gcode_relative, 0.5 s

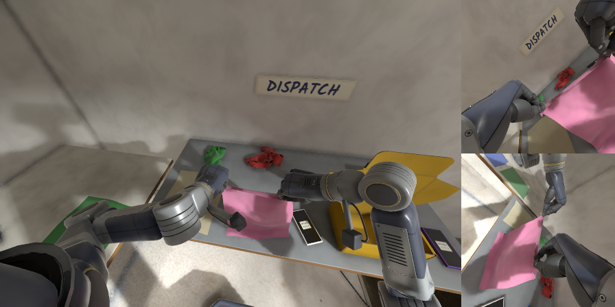R 412 -105 259, 32 1 -95, 22 97 8, 0, tips 14 48 122, 17 59 124, 7 45 63, -10 43 56, -22 42 51. L 419 96 261, 39 0 -92, -91 17 -39, 0, tips 13 -50 123, 22 -50 126, 3 -51 128, -13 -47 122, -28 -49 109. Base. Head 10 42. Camera 115 15 684, 73 13 -67, 17 -98 0

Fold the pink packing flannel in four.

T1 G91 G1 X37.6 Y0.7 Z-26.6 A-0.8 B4.8 C3.8 S0.0
T2 G91 G1 X34.8 Y0.7 Z-27.4 A0.2 B5.3 C-0.1 S0.1
